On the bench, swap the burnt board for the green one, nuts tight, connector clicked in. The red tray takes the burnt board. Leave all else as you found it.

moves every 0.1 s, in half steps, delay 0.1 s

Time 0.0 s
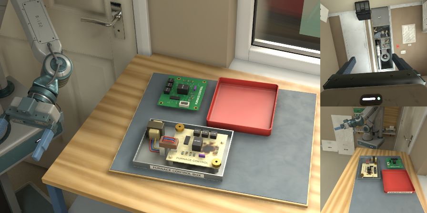C542 R405715453466528410593497463110e385658573

hold
B501500505
B503500517
B506500535
B509500552
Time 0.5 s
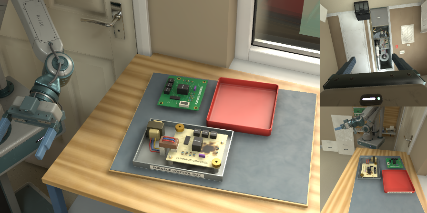C542 R408715454468528410594497466110e385658574

R502500501 B512501565
R502500501 B513501572
B514501574
B513501571
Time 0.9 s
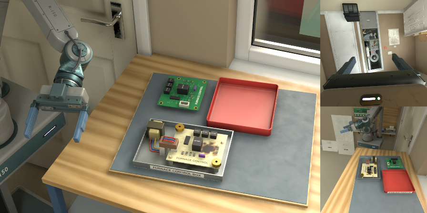C542 R428715466485528405599497483110e384658578

B512501564
B510501553
B507500537
B503500519
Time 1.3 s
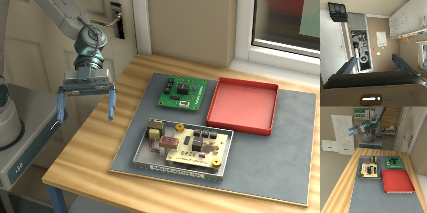C542 R446715481503528404600497502110e381659583

R498500499
R497500497
hold
hold
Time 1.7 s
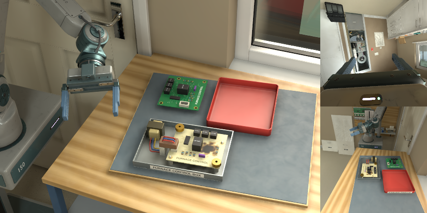C542 R446715481503528404600497503110e381658584

hold
hold
hold
R500498500501500498500
R500496502504500491500
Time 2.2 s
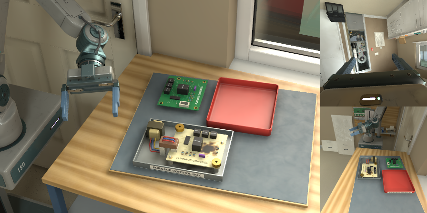C542 R446715481503529404600496502110e381658583

R503492505507502486500
R504490507510502481500
R506490507510502475500
R506490509515504469500
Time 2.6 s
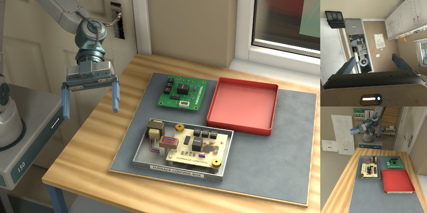C542 R447713482506534406599483501110e377656581

R509488510518506467500e465482474
R509488510522506464500e460478465
R511490510525506459500e459478461
R513494511529508458500e460478456
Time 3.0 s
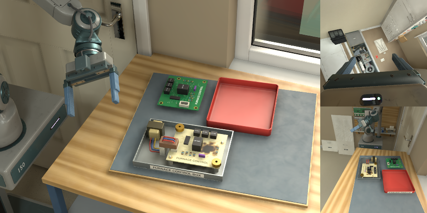C542 R449711485513545412591459492110e369652575

R517498510533510457500e465480451
R519502510536512456500e468480446
R521506511541514457500e473480441
R526510512543516458500e480482435
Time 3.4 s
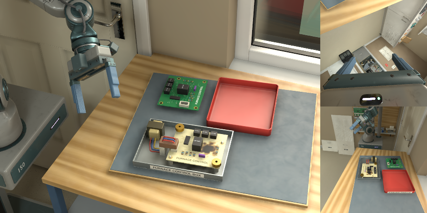C542 R453711487522561424573438471110e362648564

R532516513544518460500e487484431
R536522514545520464500e497486431
R537526516548522468500e506490433
R539530517549524471500e513492435
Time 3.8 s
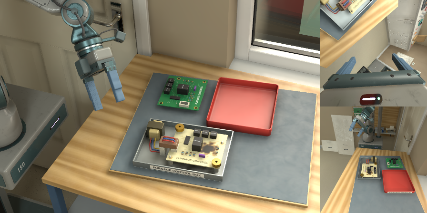C542 R459715490531576443550436441110e361645550

R542534518547524474500e521496437
R546538519544526479500e531498441
R547542521543528483500e539500449
R547544521542528485500
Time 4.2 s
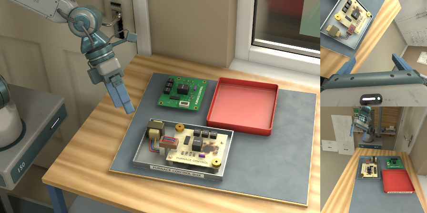C542 R468722494534587464527454416110e368645538

R545544524538528488500
R543544524535528491500e549508471
R544542526532528494500e551510483
R545542530530528495500e555510490
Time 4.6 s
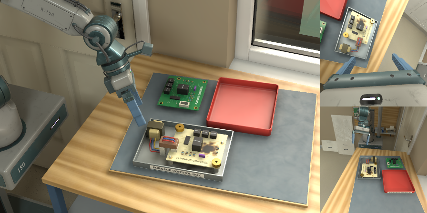C542 R477731499534592479507475403110e377646532

R542542527526526496500e552510495
R534536522520524497500e546510501
R530532521516522498500e542512504
R530528521514520499500e539510507
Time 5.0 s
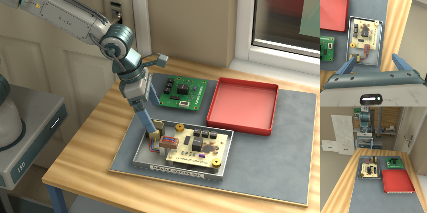C542 R485739504533594488489491401110e388649532

R525526518512516499500e535510508
R521520517510514500500e529510509
R518516514508512500500e525508510
R515512511506510499500
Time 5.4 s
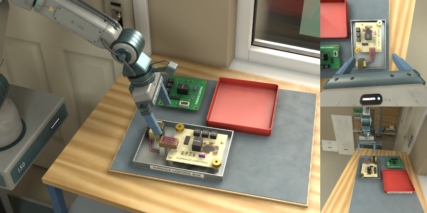C542 R489743508532594491478498402110e394651534

R510510508502508500500
R505506505502504500500
hold
hold
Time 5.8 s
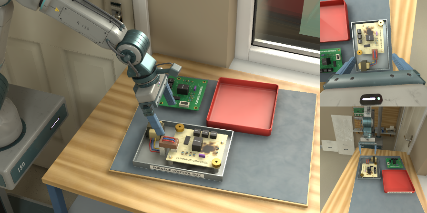C542 R491745509532594492475500403110e396651534

hold
hold
R500510500500500500478
R500520498500502500460
R500528500500502502467
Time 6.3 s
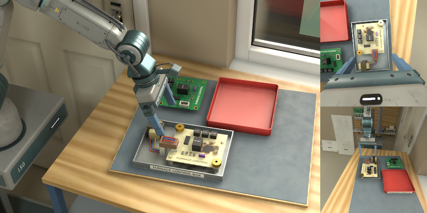C542 R491746509532594492475500403080e397651534

R500528500500500500475
R498524500
R498520500
R500512500
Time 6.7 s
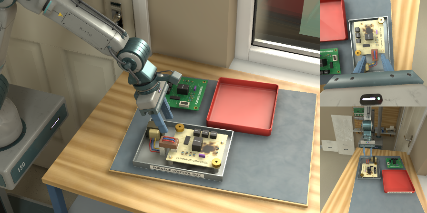C542 R491751509532595492474500403045e399652534

R500506500
hold
hold
hold
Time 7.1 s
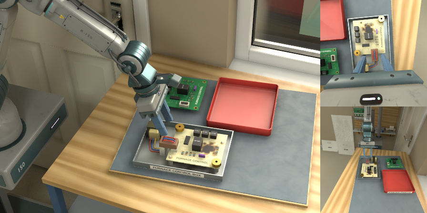C542 R491752509532595492474500403045e399652534

R503512497
R505524495
R506538492500502500500
R505544495500502498500
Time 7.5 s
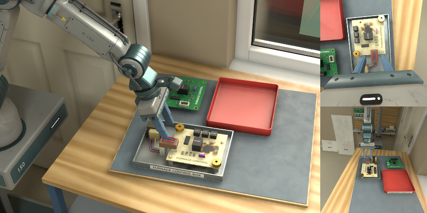C542 R492757508532595492474500403045e402654533

R501546498
R500542498
R500536498
R500526498
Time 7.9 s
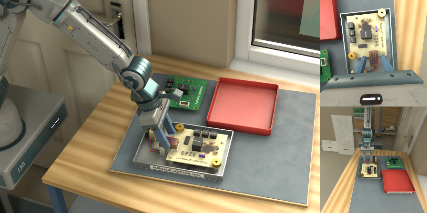C542 R492765508532594491473500404045e406656532

R500516500
hold
hold
R500498500500500500460
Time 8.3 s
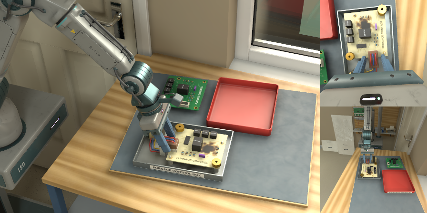C542 R492767508532594491473500404045e407657532

R500498500500500500460
R500500500500500500460
R500500500500500500490
R500500500502500500490
R500500500502500500490
hold
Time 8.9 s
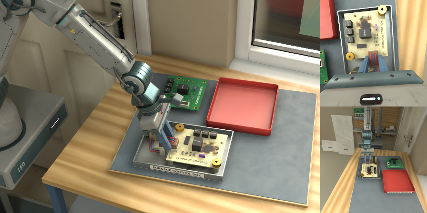C542 R492767508532594491473500404027e407657532

hold
hold
hold
R500478500
R500460500
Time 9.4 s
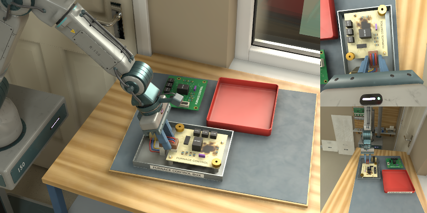C542 R492767508532594492473500404027e407656532

R498460500500500500500
hold
hold
hold
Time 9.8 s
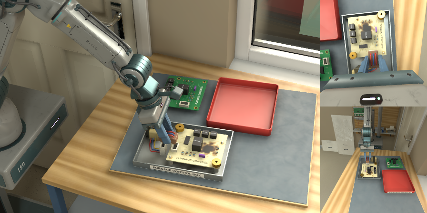C542 R492762508532594492473500404027e404655533

R507486496
R521476493
R548480484
R573492478
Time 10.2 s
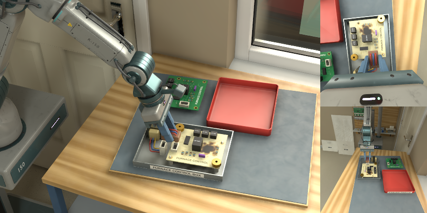C542 R496758506532594491473500404027e406656532

R598500470
R607500467e581556486
R611500464e583566486
R613500466
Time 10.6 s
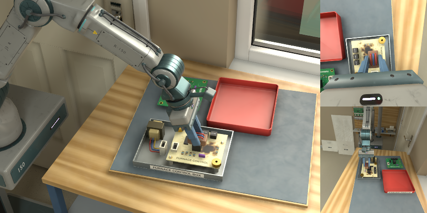C542 R517758500532595492473501404027e422667529

R611504466
R603512468
R579536476
R552556485
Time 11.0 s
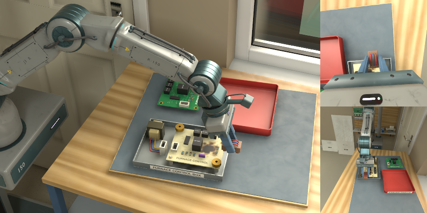C542 R538762494531595492473501404027e438685524

R525562494
R508556498
R500542500
R498528500
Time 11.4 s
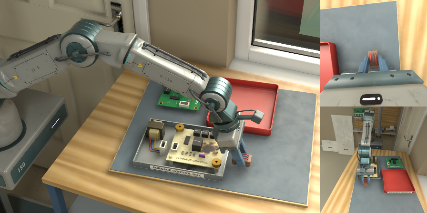C542 R541773493532594492473501404027e442691523

R500514500
hold
hold
R500500500
hold
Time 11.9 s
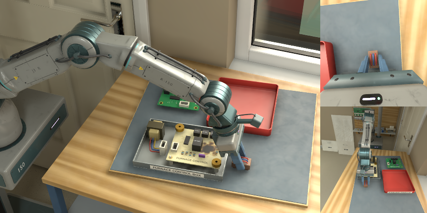C542 R541775493532594492473501404027e442692523

hold
hold
R500500500500500500516
hold
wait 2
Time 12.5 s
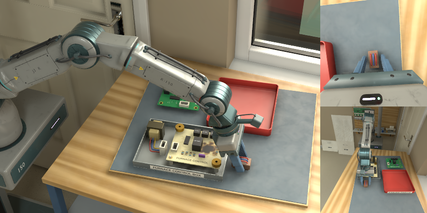C542 R541775493532594492473501404043e442692523

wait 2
R500484500
R498468499502504500500
R494452500508522500500
R489448499516546500500
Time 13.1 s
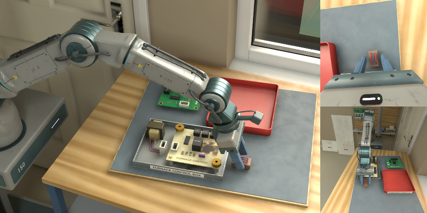C542 R540769493532594492468503405043e441690523

R487456497523572501500
R483470496529590501500
R481486497532598502500
R481492497530600503497
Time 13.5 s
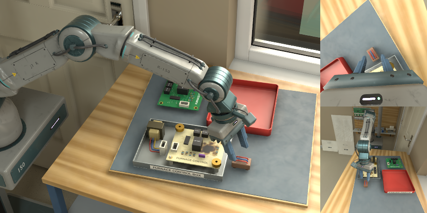C542 R537763492526596493421517441043e441689526

R481496497528600503500
R481498497526602504500
R481500497524602504500
R481500497521602503500
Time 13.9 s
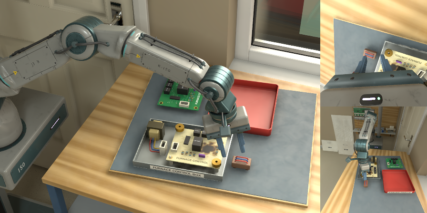C542 R533762492519598496402519510040e442690528

R481500497519602503500
R481500497520604505500
R481500497518604506500
R481500497514604507500
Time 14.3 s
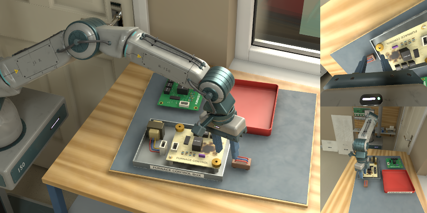C542 R529762491513599498434510575040e443692530

R481500497512604507500
R481502497512604507500
R481500497510604508500
R481500497508600508500
